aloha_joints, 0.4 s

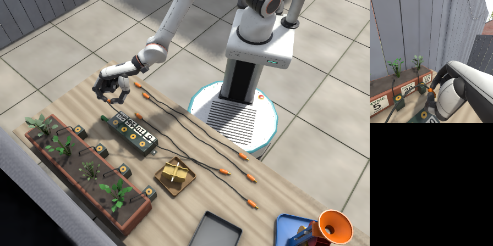R joints 44 36 109 29 -29 32, 601 -512 168, 56 -13 -82, 9 -97 22, 1, tips 24 50 154, 26 81 156, 9 64 89, -15 61 79, -31 60 72. Torso joints 585. Base. Camera 1199 -40 1086, -53 -13 -83, -26 96 1
[0.764, 0.637, 1.895, 0.500, -0.500, 0.554, 0.01, 0.024, 0.050, 0.154, 0.026, 0.081, 0.156, 0.009, 0.064, 0.089, -0.015, 0.061, 0.079, -0.031, 0.060, 0.072, 0.585, 0.000, 0.000, 0.000]

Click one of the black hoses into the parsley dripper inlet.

[0.691, 0.751, 1.805, 0.601, -0.654, 0.868, 0.00, 0.027, 0.067, 0.145, 0.029, 0.066, 0.147, 0.009, 0.064, 0.089, -0.015, 0.062, 0.079, -0.031, 0.059, 0.072, 0.585, 0.000, 0.000, 0.000]
